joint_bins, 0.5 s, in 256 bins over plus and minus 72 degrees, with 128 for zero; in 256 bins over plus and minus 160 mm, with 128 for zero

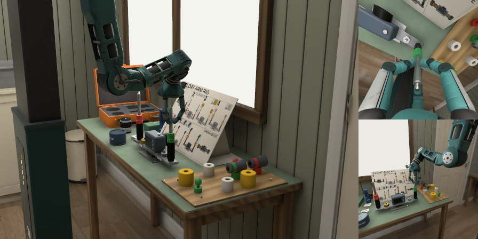R joints -8 2 103 40 -97 106, 387 112 190, 0 0 -100, 0 -100 0, 10, tips 0 -15 152, 11 6 152, -10 6 152. Torso joints 836. Base. Camera -346 -1297 635, 46 85 -27, 88 -48 0

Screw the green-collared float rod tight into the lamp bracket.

113 115 142 80 175 222 0 128 134 124 122 125 124 135 124 124 128 128 128 128
